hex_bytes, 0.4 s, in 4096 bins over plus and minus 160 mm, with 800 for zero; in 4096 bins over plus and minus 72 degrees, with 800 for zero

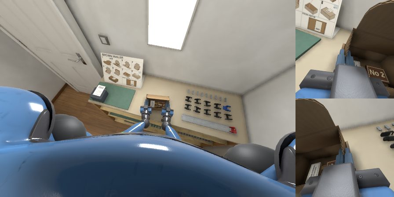R 179 811 364, 17 26 95, 98 5 -19, 6. L -9 811 387, 6 26 96, 100 -5 -5, 6. Base. Head 9 63. Camera 1751, 0 89 45, 100 0 0

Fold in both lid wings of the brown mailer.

7DD800804803832808FFF7DF8027F880182E7F1FFF800800800800800
